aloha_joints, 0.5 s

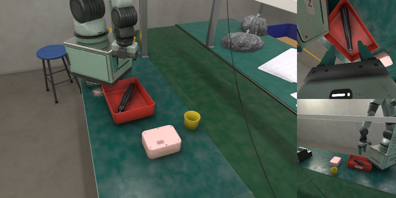R joints -74 22 -7 145 6 18 45, 108 214 179, -1 -8 -100, -27 96 -7, 68. Camera 778 655 628, -71 -35 -60, -44 90 0
[-1.284, 0.376, -0.129, 2.523, 0.097, 0.322, 0.791, 0.72]

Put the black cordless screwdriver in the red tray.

[-1.275, 0.348, -0.119, 2.519, 0.064, 0.355, 0.824, 0.72]
